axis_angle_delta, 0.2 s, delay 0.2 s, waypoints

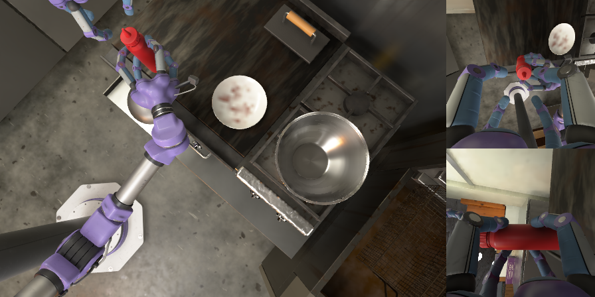R 790 21 1046, 49 87 -10, -54 21 -81, 71, tips 0 -48 177, 45 -2 177, -4 44 177, -43 4 177. L 780 66 1211, 10 -18 -98, 65 -74 20, 81, tips 0 50 179, 51 0 179, 0 -51 179, -51 0 179. Camera 655 -412 1888, 9 9 -99, 66 -75 -1

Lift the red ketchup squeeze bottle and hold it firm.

right position: 0.5 1.0 0.2; rotation: -0.77 -0.09 0.63 0.5; gripper: 5.7; thumb: -0.1 1.8 -0.7; index: -2.7 2.0 -1.3; middle: 1.9 -2.7 -1.3; ring: 2.6 -2.1 -1.3
left position: 0.0 0.1 0.1; rotation: 0.00 -0.32 -0.95 1.5; gripper: 8.1; thumb: 0.0 0.0 0.0; index: 0.0 0.0 0.0; middle: 0.0 0.0 0.0; ring: 0.0 0.0 0.0
